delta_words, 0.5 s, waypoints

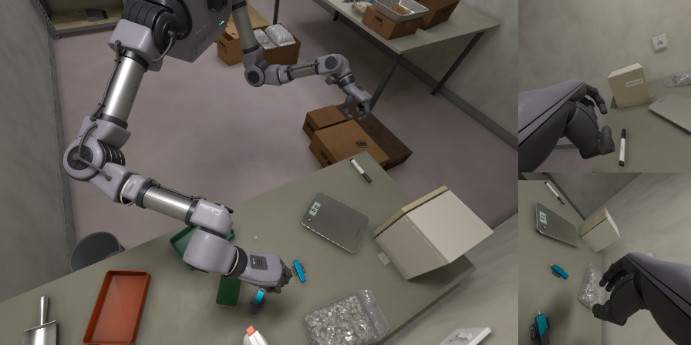R 73 671 132, 25 92 -29, 96 -20 21, 33, tips 15 23 124, 23 71 125, 5 71 126, -11 40 66, -27 38 60. L 419 651 717, 10 87 -48, -71 40 58, 11, tips 16 -28 109, 22 -65 110, 5 -43 75, -11 -40 66, -27 -38 60. Base. Camera 871, 5 82 57, 100 -7 0

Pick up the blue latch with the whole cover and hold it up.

R right 0 tipaway 0 close 1t499500500i500499500m500500500r500500500l500500499 L left 1 tipaway 0t500500500i500500500m500501499r500500500l500500500 B503509585
